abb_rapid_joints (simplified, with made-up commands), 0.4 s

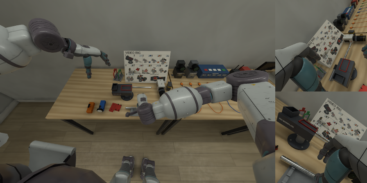R joints 79 28 -117 132 8 -90 110, 435 34 85, 18 2 -98, 97 13 18, 43, tips 21 27 153, 34 90 155, 9 90 154. L joints 96 85 -88 133 77 -55 23, 498 303 348, 2 0 -100, -87 50 -2, 119, tips 21 14 152, 30 -130 154, 6 -130 154. Torso joints 567. Base. Head 8 54. Camera 101 10 718, 58 8 -81, 14 -99 0
T_ROB_R: MoveAbsJ [79.4,28.4,-117.3,131.6,8.0,-90.5,109.7], v10, fine, tool0;
T_ROB_R: g_MoveTo 42.9;
T_ROB_R: Set_thumb [20.8,26.7,152.8];
T_ROB_R: Set_index [33.9,89.9,154.7];
T_ROB_R: Set_middle [8.8,90.1,154.3];
T_ROB_L: MoveAbsJ [96.1,84.8,-87.7,133.0,77.0,-55.4,22.6], v10, fine, tool0;
T_ROB_L: g_MoveTo 119.0;
T_ROB_L: Set_thumb [21.5,13.7,151.9];
T_ROB_L: Set_index [29.9,-129.7,153.6];
T_ROB_L: Set_middle [5.8,-130.2,154.5];
Set_torso [567.3];
Set_base [0.0,0.0,0.0];
Set_head [8.2,54.1];

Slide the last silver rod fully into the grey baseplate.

T_ROB_R: MoveAbsJ [79.1,28.3,-117.4,131.3,7.8,-90.3,109.7], v20, fine, tool0;
T_ROB_R: g_MoveTo 41.1;
T_ROB_R: Set_thumb [21.4,28.6,152.8];
T_ROB_R: Set_index [33.9,87.9,154.7];
T_ROB_R: Set_middle [8.8,89.3,154.3];
T_ROB_L: MoveAbsJ [96.2,84.8,-87.6,133.0,77.0,-55.5,22.6], v10, fine, tool0;
Set_base [-0.1,-0.2,0.0];
